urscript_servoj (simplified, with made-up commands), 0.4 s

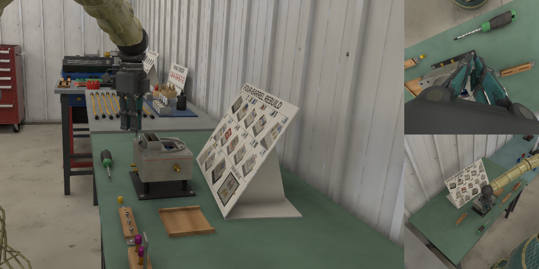R joints 129 47 54 128 -73 -71 -75, 568 -171 152, 0 -1 -100, 59 81 -1, 8. Torso joints 587. Base. Camera 446 -1247 413, 29 92 -26, 96 -28 6
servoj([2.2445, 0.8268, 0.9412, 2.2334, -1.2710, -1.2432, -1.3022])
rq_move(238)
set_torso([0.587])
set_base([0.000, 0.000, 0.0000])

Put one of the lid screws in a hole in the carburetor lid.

servoj([2.2389, 0.8259, 0.9339, 2.2373, -1.2816, -1.2349, -1.2968])
rq_move(255)
set_base([0.000, 0.000, -0.0002])
